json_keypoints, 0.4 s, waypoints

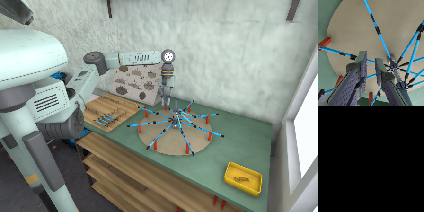R 721 -123 129, -16 -6 -99, 33 -94 0, 14. Base. Camera 25 -530 562, 73 48 -50, 54 -84 -1
{"arm": {"points": [739.2, -115.9, 247.7, 714.9, -106.7, 129.3, 726.2, -138.8, 129.4]}, "base": [0.0, 0.0, 0.000]}

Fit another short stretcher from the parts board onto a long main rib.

{"arm": {"points": [655.6, -11.7, 235.7, 641.0, -2.4, 115.8, 666.0, -25.5, 115.8]}}
